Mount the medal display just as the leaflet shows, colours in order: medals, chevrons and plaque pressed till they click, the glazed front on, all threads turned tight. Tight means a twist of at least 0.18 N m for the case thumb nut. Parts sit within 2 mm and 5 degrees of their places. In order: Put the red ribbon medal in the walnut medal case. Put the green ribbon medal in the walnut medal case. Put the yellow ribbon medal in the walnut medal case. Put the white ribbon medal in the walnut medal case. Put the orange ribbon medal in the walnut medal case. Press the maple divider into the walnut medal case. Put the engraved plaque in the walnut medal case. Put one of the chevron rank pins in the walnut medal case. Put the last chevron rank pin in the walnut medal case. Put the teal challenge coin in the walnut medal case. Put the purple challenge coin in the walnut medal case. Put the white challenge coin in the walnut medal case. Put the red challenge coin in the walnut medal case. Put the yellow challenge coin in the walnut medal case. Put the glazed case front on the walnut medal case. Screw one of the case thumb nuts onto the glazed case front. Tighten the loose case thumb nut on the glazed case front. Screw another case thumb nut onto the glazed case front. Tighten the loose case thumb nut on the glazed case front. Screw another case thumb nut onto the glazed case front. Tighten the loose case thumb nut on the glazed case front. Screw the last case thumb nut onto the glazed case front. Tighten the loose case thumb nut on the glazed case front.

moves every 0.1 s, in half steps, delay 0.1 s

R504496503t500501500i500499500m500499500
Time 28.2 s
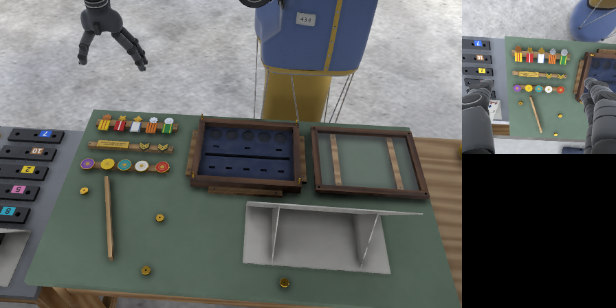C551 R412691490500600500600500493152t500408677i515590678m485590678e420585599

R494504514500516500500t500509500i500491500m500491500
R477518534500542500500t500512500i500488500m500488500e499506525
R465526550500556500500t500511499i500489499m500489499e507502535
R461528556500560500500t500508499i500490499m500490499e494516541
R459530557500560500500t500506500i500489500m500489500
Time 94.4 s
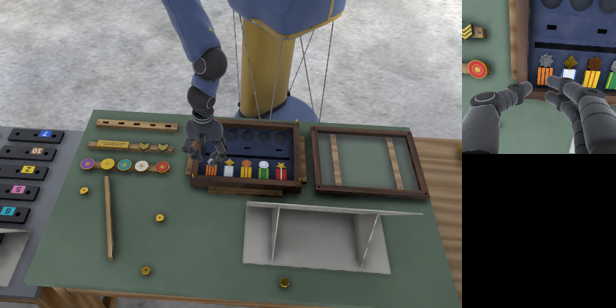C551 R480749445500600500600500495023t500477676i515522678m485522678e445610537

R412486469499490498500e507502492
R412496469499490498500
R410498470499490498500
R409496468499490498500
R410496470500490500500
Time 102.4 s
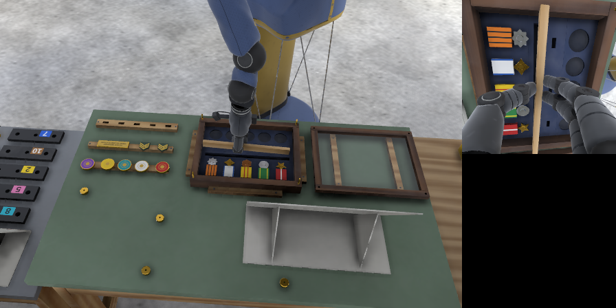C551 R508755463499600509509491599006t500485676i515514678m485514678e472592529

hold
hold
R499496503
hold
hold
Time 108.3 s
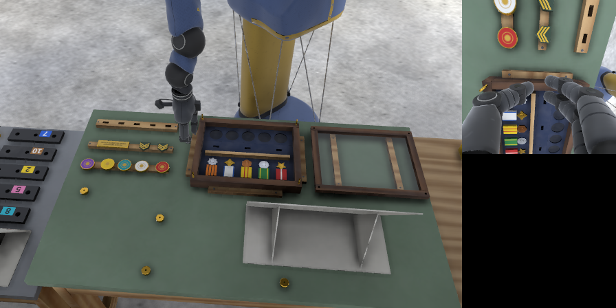C551 R463746468502600506507494600018t500479677i515520678m485520678e458585549

R395498515
R394496516497500504500
R394496516
R394494516496500502500
R395496518496500502500
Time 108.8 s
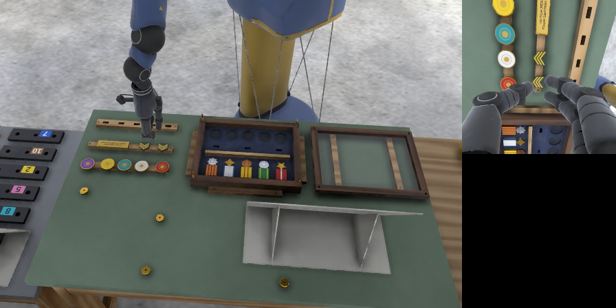C551 R434746471501600504507496600018t500479677i515520678m485520678e451587555

R395500518496500502500
R398512516496500502500
R405526513496500502500
R429540511
R458546510496500502500
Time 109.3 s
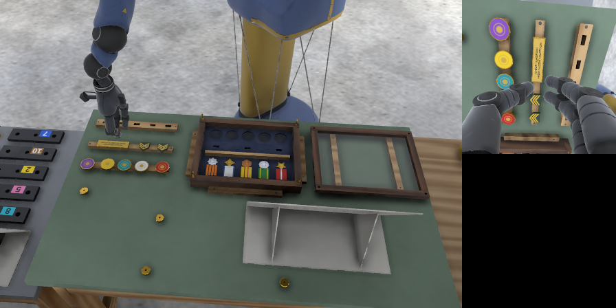C551 R405749475501600501507499600018t500479677i515520678m485520678e444592558

R483540506
R497526504
R502512504
hold
hold
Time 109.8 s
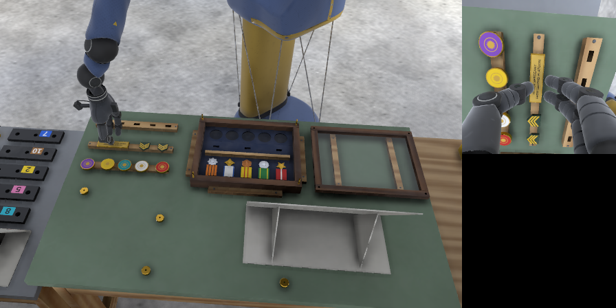C551 R399759476501600500507500600018t500479677i515520678m485520678e440599556

R496514500
R494530496
R496530497
R498518501
R500504504
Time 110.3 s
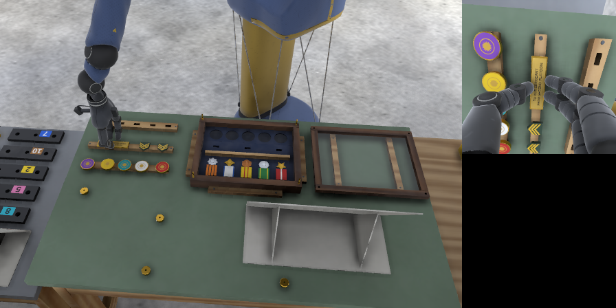C551 R398765475501600500507500600018t500479677i515520678m485520678e438603553

hold
R502504504
hold
R502500504i500499500
R500494504t500499501
R500486504m500499500
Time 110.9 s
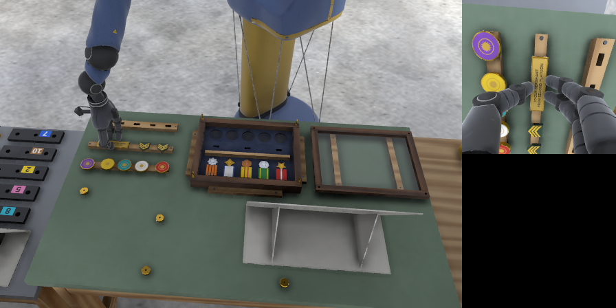C551 R398765475500600500507500600018t500479676i515520678m485520678e438603553

hold
hold
R501494502
hold
hold
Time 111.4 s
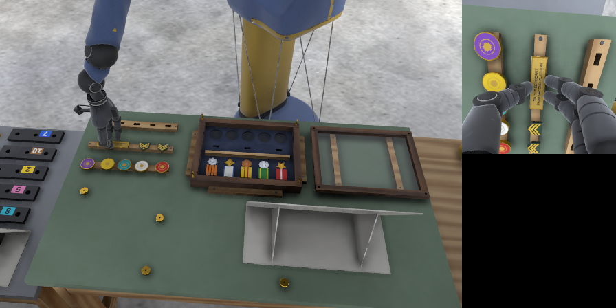C551 R398763475500600500507500600018t500479677i515519678m485519678e438602554

hold
R499498503t500506500i500495500m500495500
R499500503
Rt500507500i500494500m500495500
R502498504t500506500i500494500m500494500
Rt500507500i500499500m500499500
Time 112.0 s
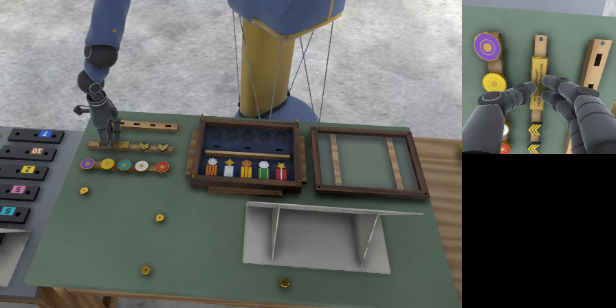C551 R398764475500600500507500600007t500485677i515515679m485515679e438602554

Rt500505497i500496498m500496498
Rt500514493i500489495m500490495
Rt500521488i500482492m500482492
R501496502t500525487i500480491m500480491
R501488502
R501478502
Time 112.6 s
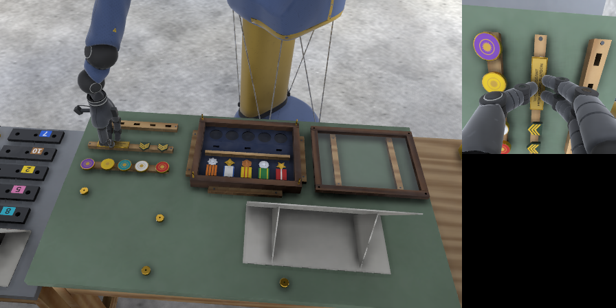C551 R398764475500600500507500600005t500486677i515514679m485514679e438602554

R504458503
R513440503
R539430502
R567430499
R587450498e531466500
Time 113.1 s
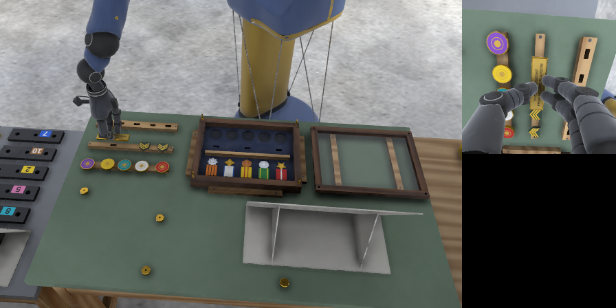C551 R402752475500600500507500600005t500486677i515514679m485514679e442594558

R600476498e525478492
R605494498e515490490
R605498498e512496489
R606498500e512498487
R608496501e511498486
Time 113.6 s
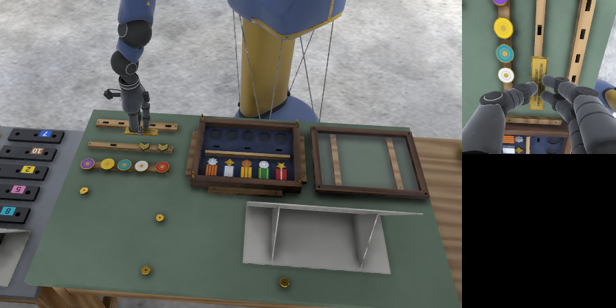C551 R429746474500600500507500600005t500486677i515514679m485514679e450585559

R608494501e510500484
R606496500
R606496500
R606496500
R606496500
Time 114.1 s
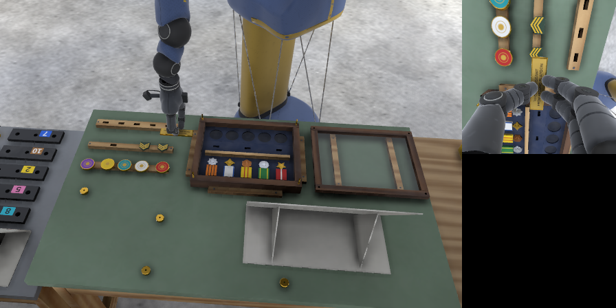C551 R458746473500600500507500600005t500486677i515514679m485514679e455582557

R606498500
R606498500e500524469
R606496500e486536469
R603496499e497532463
R604500501
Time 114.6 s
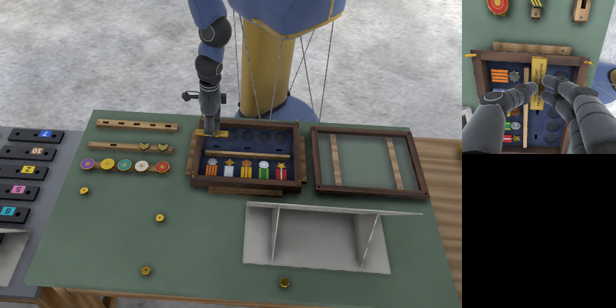C551 R488746473500600500507500600005t500486677i515514679m485514679e456585551

R604512501
R597526500
R570540500
R541548501
R518540504
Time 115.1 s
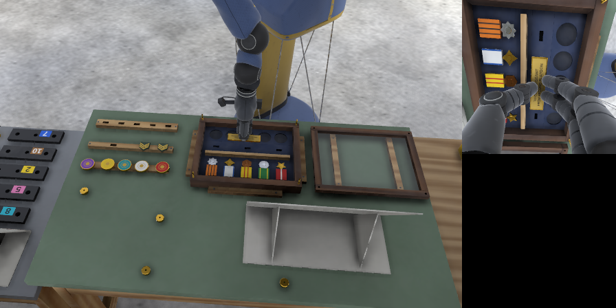C551 R513752472499600500507500600005t500486677i515514679m485514679e463591537

R506526504e502522477
R504510503e503512487
R502500504500500500500e498510492
Re497508495
hold
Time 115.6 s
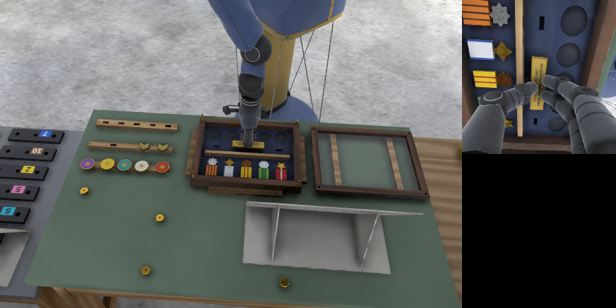C551 R516759472500600500507500600005t500486677i515514679m485514679e464596532

R499498503
R498504501
R498508501
R499508503
R499506503
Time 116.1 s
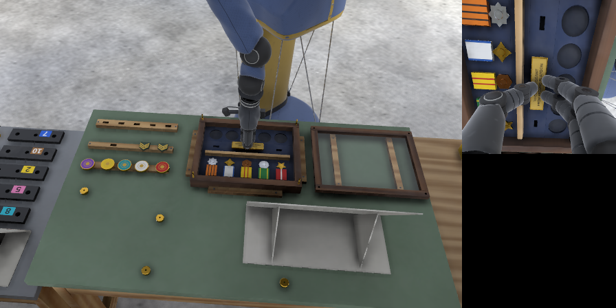C551 R516761471500600500507500600005t500486677i515514679m485514679e464597531

R499508503
R502510504
R501508502
hold
hold
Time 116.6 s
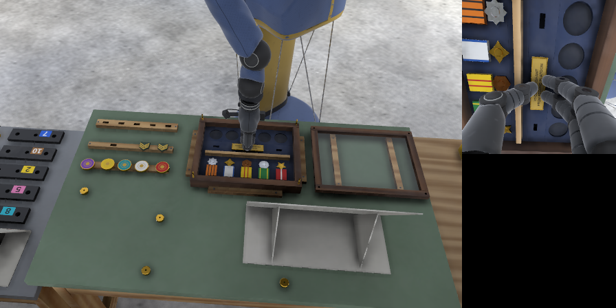C551 R516763472500600500506500600005t500487677i515514679m485514679e463599529

hold
R499506503
R499512503
R499518503
R499522503
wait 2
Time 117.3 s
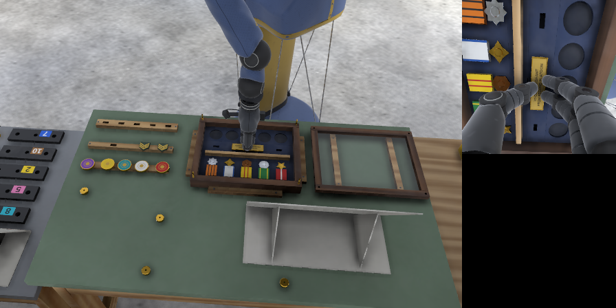C551 R516763472500600500506500600005t500487677i515515679m485515679e463599529

R499508503
R499496503
R499494503
hold
hold
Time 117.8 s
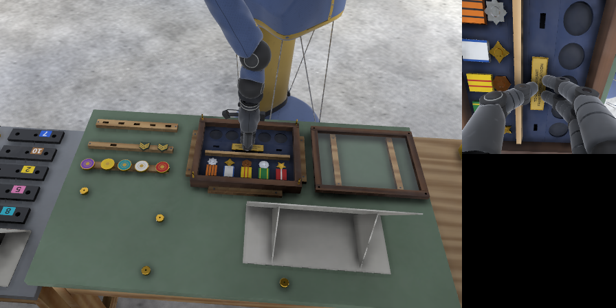C551 R516763471500600501506499600005t500487677i515515679m485515679e463599529

R499500503t500521489i500482492m500482492
R499502503t500509495i500492496m500492496
Rt500494499i500504499m500504499
R499498503t500489500i500508500m500508500
R499492503t500487501i500510500m500510500
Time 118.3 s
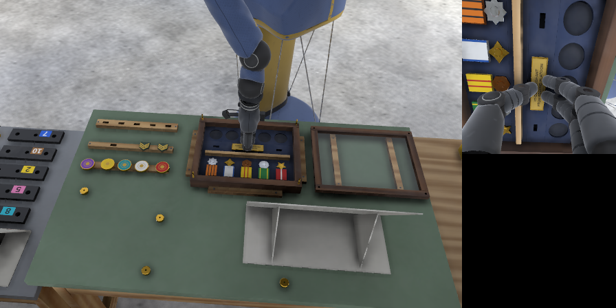C551 R516763472500600500507500600008t500485676i515516678m485516678e463599529

R501486502i500507500m500506500
R501476502i500502500
R499466503
R488452504t500499500e500474527
R475440504500504500500t500501500e495466539
